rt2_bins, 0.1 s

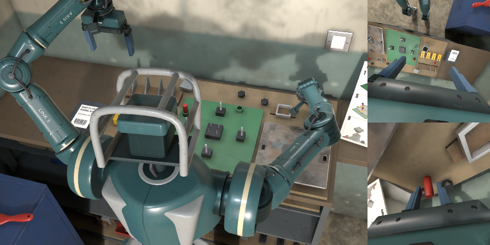R 684 -364 53, 40 -24 -88, 50 87 0, 38. L 337 244 536, 0 0 -100, 0 100 0, 110. Base. Camera -475 -300 1280, 60 26 -76, 30 -95 -9

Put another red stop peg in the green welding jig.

0 128 128 128 128 128 128 250 128 128 128 128 128 128 0 128 128 128
